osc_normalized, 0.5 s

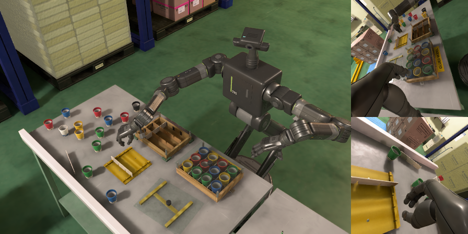R 704 -254 938, -1 -17 -98, 84 -53 9, 13, tips 15 33 124, 23 61 125, 6 61 125, -10 40 66, -21 39 60. L 353 400 1117, 0 1 -100, -50 87 0, 96, tips 15 12 123, 21 -106 124, 4 -106 125, -13 -107 122, -28 -104 102. Base. Camera 1293 935 2265, -47 -58 -66, -76 65 -4

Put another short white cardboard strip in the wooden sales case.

[0.004, 0.001, -0.008, 0.000, 0.007, -0.037, 0.73, 0.000, 0.000, 0.000, 0.000, 0.000, 0.000, 0.000, 0.000, 0.000, 0.000, 0.000, 0.000, 0.000, 0.000, 0.000, 0.000, 0.000, 0.000, 0.000, 0.000, 0.000, -1.00, 0.000, 0.000, 0.000, 0.000, 0.000, 0.000, 0.000, 0.000, 0.000, 0.000, 0.000, 0.000, 0.000, 0.000, 0.000, 0.000, 0.000, 0.000]
